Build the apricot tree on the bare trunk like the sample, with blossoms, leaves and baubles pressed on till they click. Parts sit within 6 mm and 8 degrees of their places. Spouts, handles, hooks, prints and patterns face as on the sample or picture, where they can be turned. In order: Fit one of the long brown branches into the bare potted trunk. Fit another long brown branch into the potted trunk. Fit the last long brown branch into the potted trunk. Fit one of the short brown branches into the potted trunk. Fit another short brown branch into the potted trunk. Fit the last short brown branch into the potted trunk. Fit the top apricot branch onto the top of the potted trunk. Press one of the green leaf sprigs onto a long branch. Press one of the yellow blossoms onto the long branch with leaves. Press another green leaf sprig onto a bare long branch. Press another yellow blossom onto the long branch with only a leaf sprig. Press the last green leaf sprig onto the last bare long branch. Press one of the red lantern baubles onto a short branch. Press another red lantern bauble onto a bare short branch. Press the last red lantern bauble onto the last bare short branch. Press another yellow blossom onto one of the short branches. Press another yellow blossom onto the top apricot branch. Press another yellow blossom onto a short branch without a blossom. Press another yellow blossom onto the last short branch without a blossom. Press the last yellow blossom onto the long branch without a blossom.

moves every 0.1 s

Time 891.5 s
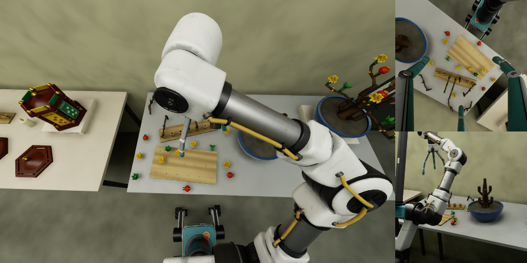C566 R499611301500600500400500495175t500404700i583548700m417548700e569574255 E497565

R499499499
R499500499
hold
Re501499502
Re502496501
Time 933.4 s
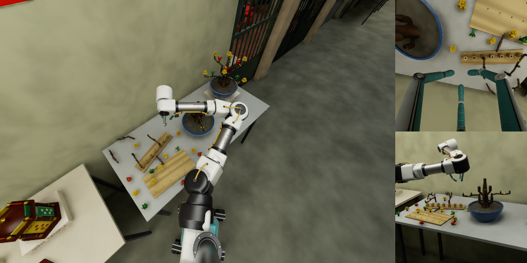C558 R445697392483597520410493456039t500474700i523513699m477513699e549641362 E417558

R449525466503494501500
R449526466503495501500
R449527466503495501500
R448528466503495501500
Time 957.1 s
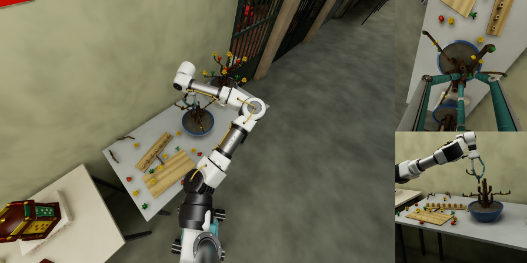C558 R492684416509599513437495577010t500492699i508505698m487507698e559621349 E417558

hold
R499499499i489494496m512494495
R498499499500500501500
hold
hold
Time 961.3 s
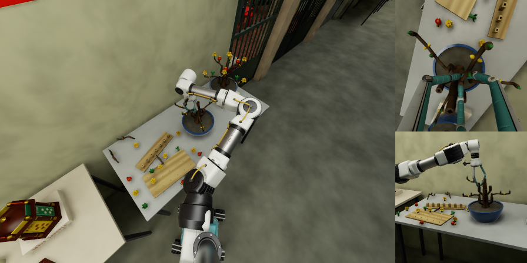C558 R492699417507600505438500579008t500493698i507504697m486507697e557624353 E417558

R500498499t500503499i495497498m506497498
Rt500499500i501500500m500501500
Rt500499500i501501500m499501500
Rt500499500i501501500m499501500
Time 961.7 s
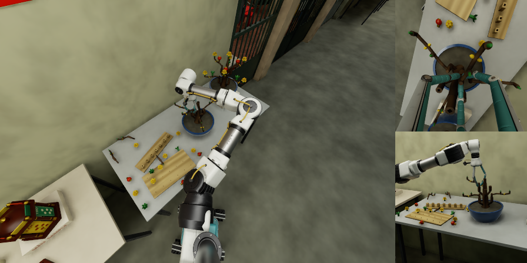C558 R492699416507600504438501579012t500490699i509505698m484508698e557624352 E417558

Rt500498500i501501500m498501500
Rt500496500i503502500m497502500
R500498498
Rt500495500i504502500
Rt500495500i504502501m500501501
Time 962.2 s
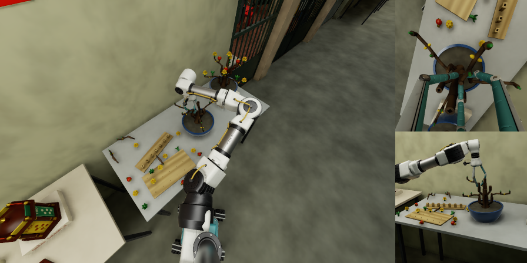C558 R492699416507600504438501579020t500486699i512507698m482510698e557624352 E417558

Ri504502501
Rt500497501m501500502
Ri502501501m502499501
hold
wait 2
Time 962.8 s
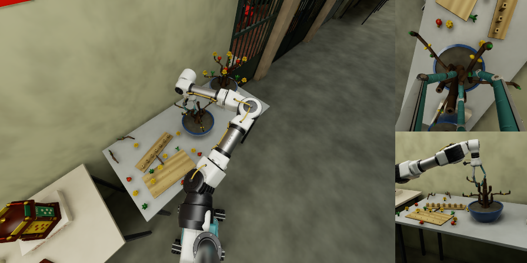C558 R492699416507600504438501579026t500481700i517509699m483510699e557624351 E417558

R500490500t500501500i499500500
R500481501e496502503
R501473502e495501504
R501473502t500503500i498499500m502499500
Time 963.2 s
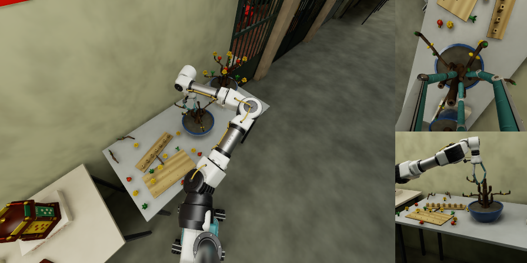C558 R492693416507600504438501579025t500482700i516510700m484509699e557624351 E417558

R501480501t500505500i500499500m504498500
Rt500505500m504498500
Rt500505500i501500500m504498500
Rt500505500m504498500
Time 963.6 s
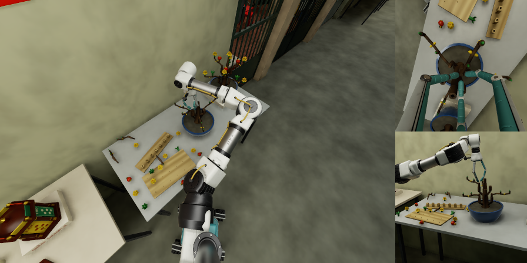C558 R492689417507600504438501579018t500487700i516509700m488507699e557623352 E417558

Rt500505500m504498500
Rt500505500m504498500
Rt500505500m504498500
Rt500505500m504498500
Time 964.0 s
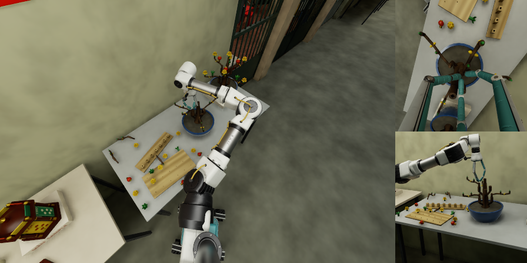C558 R492689417507600504438501579010t500494700i516509700m492505699e556623352 E417558

Rm504497500
Rm504497500
R500501499t500503499i496498499m503497499
R500506499t500506498i494496498m505496497
R500511499i494497498m505496497
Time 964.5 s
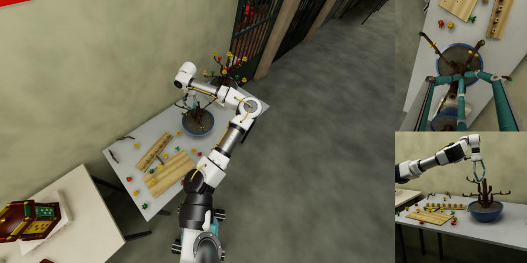C558 R492690417507600504438501579006t500496700i514508699m495504700e556623352 E417558

R500514499i496498499
R500512499m505495498
Rt500513495i488493495m516488492
Rt500520490i476486488m528481484
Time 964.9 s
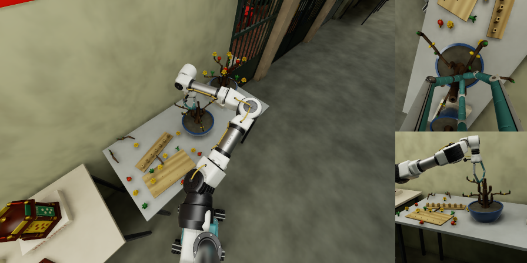C558 R492692418507600505438500579000t500500698i509505697m495507700e556624353 E417558

Rt500524488i472484485m533477480
hold
Ri475485487
R497506500t500523490m531478482
R497496500t500515494i481489492m523482488
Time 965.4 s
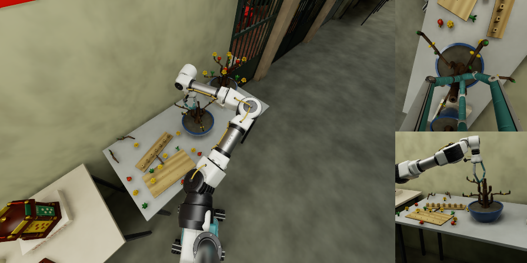C558 R492693419507600505438500579000t500501697i506504696m497506698e556624354 E417558

R497486500t500499500i493496499m507492496
R498484499t500489503i502502503m494498501
Rt500489502i503503503m493499501
Rm494501501
